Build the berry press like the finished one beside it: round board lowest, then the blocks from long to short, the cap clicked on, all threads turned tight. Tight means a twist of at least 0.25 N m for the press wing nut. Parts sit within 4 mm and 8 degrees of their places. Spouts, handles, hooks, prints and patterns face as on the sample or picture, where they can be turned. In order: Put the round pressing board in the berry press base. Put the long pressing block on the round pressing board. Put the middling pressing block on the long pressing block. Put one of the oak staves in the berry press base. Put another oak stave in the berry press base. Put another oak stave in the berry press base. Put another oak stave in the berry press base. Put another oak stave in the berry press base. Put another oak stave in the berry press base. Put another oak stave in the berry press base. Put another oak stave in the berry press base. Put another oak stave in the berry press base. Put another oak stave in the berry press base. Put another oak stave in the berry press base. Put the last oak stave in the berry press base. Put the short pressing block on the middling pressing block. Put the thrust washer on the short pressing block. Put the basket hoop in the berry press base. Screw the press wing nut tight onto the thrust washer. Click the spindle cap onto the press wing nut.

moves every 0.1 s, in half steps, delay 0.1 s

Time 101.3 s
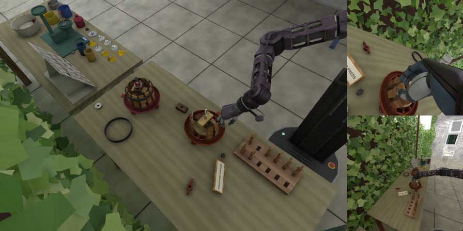C557 R544717377497600500401497486016t512525604i520553606m505554605r492534553l482533548e592667445

R572488419498424499500r500500502l500500501e495490491
R579492424500424500500
R582496430501424498500
R585498432501424498500
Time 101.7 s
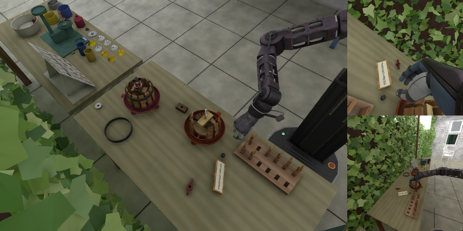C557 R558715361498600499422497437016t512525604i520554606m505554605r492534555l482533550e591666443

R586500438501426498500
R591502441501424498500
R594508447501424498500
R598512449501424498500
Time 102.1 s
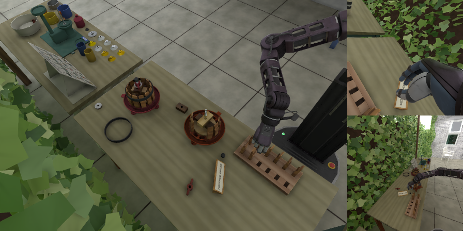C557 R576715348499600499464499407016t512525604i520554606m505554605r492534555l482533550e591666437

R601516457501424498500
R602520463500424500500e505506454
R602528473500424500500
R604538480500424500500
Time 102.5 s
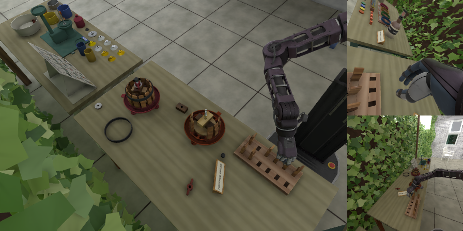C557 R596718339500600499517499401016t512525604i520554606m505554605r492534555l482533550e592667428

R603554491500426500500
R594570502500432500500
R567584509502452501500
R537586508500476500500
